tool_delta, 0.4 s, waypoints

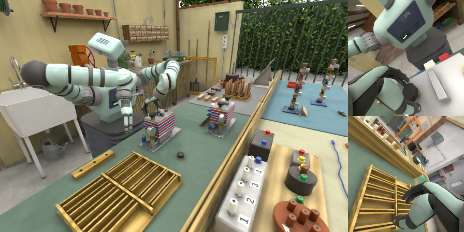R -200 331 584, -12 99 -8, 28 -4 -96, 38, tips 12 14 104, 20 64 105, 5 65 105. L -125 360 773, 1 100 0, 97 -1 -24, 50, tips 12 -8 104, 20 -71 105, 5 -70 106. Base. Camera 537, -1 44 90, 100 3 0

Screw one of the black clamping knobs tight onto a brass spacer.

R500500500500500500499t500500500i500501500m500499500 L500499499500500410499t500500500i500500500m500499500 B500500500
